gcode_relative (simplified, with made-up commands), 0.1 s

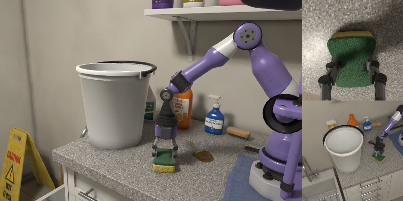R 312 81 22, 0 0 -100, -89 -46 0, 44. Camera 25 640 374, 51 -82 -26, -84 -53 4

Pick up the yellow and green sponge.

G91 G1 X-3.5 Y-3.8 Z10.2 A0.0 B-0.1 C2.0 S40.3
